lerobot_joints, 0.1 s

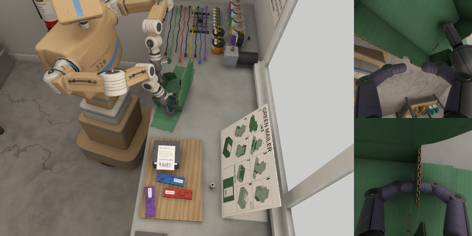R joints 113 4 -120 96 -58 -17 -93, 514 -92 1, 54 4 -84, 7 -100 0, 0, tips 0 -3 127, 0 12 127. L joints 111 11 -96 107 -61 1 -37, 387 -10 66, 18 -40 -90, 65 -64 41, 24, tips 0 22 129, 0 -18 130. Torso joints 364. Base. Camera 738 -817 1101, -15 52 -84, 95 30 2
{"right_j1.pos": 112.9, "right_j2.pos": 4.2, "right_j3.pos": -119.8, "right_j4.pos": 96.2, "right_j5.pos": -58.1, "right_j6.pos": -16.9, "right_j7.pos": -92.9, "right_grip.pos": 0, "right_thumb_x.pos": 0.0, "right_thumb_y.pos": -2.9, "right_thumb_z.pos": 126.9, "right_index_x.pos": 0.0, "right_index_y.pos": 12.4, "right_index_z.pos": 127.3, "left_j1.pos": 111.1, "left_j2.pos": 11.5, "left_j3.pos": -95.5, "left_j4.pos": 107.5, "left_j5.pos": -60.9, "left_j6.pos": 1.0, "left_j7.pos": -37.0, "left_grip.pos": 19, "left_thumb_x.pos": 0.0, "left_thumb_y.pos": 22.3, "left_thumb_z.pos": 129.4, "left_index_x.pos": 0.0, "left_index_y.pos": -18.1, "left_index_z.pos": 129.8, "t1.pos": 363.7, "forward.pos": 0.0, "left.pos": 0.0, "turn_left.pos": 0.0}

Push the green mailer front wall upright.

{"right_j1.pos": 111.8, "right_j2.pos": 4.1, "right_j3.pos": -120.9, "right_j4.pos": 97.8, "right_j5.pos": -57.7, "right_j6.pos": -20.5, "right_j7.pos": -91.5, "right_grip.pos": 0, "right_thumb_x.pos": 0.0, "right_thumb_y.pos": 6.7, "right_thumb_z.pos": 120.6, "right_index_x.pos": 0.0, "right_index_y.pos": -4.2, "right_index_z.pos": 119.0, "left_j1.pos": 108.3, "left_j2.pos": 8.2, "left_j3.pos": -97.2, "left_j4.pos": 104.1, "left_j5.pos": -61.0, "left_j6.pos": -1.7, "left_j7.pos": -33.3, "left_grip.pos": 15, "left_thumb_x.pos": 0.0, "left_thumb_y.pos": 19.8, "left_thumb_z.pos": 129.2, "left_index_x.pos": 0.0, "left_index_y.pos": -17.4, "left_index_z.pos": 129.5, "t1.pos": 363.1, "forward.pos": 0.0, "left.pos": -0.1, "turn_left.pos": 0.0}
